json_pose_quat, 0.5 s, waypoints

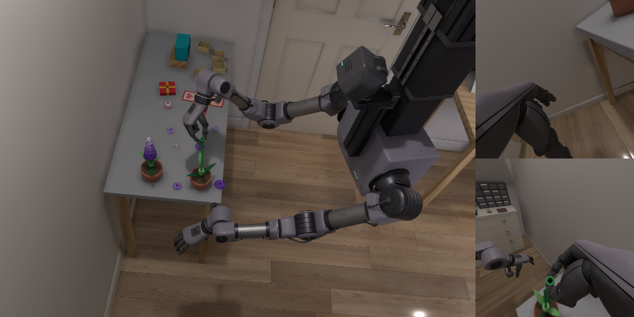R 556 -265 1061, -26 42 -87, 93 34 -11, 4, tips 14 32 124, 21 57 125, 5 45 63, -12 42 56, -28 40 51. L 623 -3 734, 0 0 -100, -100 0 0, 96, tips 15 12 123, 26 -105 124, 5 -106 125, -16 -106 122, -40 -102 103. Base. Camera 766 695 2296, -22 -55 -80, -97 21 11
{"right": {"position": [0.556, -0.265, 1.061], "rotation": [0.236, -0.565, -0.784, -0.101], "gripper": 0.004, "thumb": [0.014, 0.032, 0.124], "index": [0.021, 0.057, 0.125], "middle": [0.005, 0.045, 0.063], "ring": [-0.012, 0.042, 0.056], "little": [-0.028, 0.040, 0.051]}, "left": {"position": [0.623, -0.003, 0.734], "rotation": [0.000, -0.707, 0.707, 0.000], "gripper": 0.096, "thumb": [0.015, 0.012, 0.123], "index": [0.026, -0.105, 0.124], "middle": [0.005, -0.106, 0.125], "ring": [-0.016, -0.106, 0.122], "little": [-0.040, -0.102, 0.103]}, "base": [0.000, 0.000, 0.000]}

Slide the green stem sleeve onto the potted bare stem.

{"right": {"position": [0.553, -0.257, 1.061], "rotation": [0.241, -0.551, -0.793, -0.094], "gripper": 0.000, "thumb": [0.017, 0.041, 0.122], "index": [0.020, 0.049, 0.122], "middle": [0.005, 0.045, 0.062], "ring": [-0.012, 0.043, 0.055], "little": [-0.027, 0.039, 0.051]}, "left": {"position": [0.623, -0.002, 0.734]}}
